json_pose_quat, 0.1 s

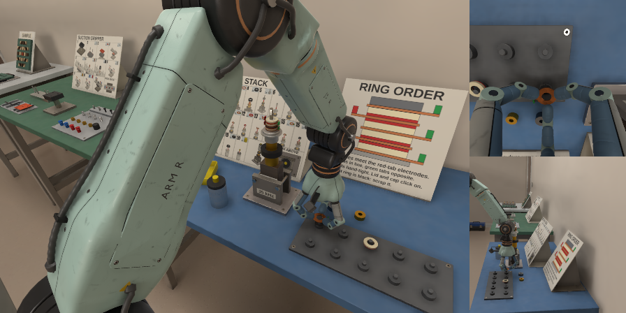R 437 -105 35, -1 0 -100, 50 87 -1, 25, tips 0 -23 133, 18 9 133, -17 10 133. Base. Camera -42 -220 559, 66 50 -57, 55 -83 -8
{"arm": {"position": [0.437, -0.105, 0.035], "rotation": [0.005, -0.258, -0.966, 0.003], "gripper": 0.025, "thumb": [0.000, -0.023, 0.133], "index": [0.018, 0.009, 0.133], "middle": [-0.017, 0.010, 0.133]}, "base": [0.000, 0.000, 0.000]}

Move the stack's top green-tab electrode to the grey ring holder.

{"arm": {"position": [0.437, -0.105, 0.021], "rotation": [0.002, -0.258, -0.966, 0.003], "gripper": 0.011, "thumb": [0.000, -0.020, 0.132], "index": [0.013, 0.007, 0.130], "middle": [-0.013, 0.008, 0.131]}}
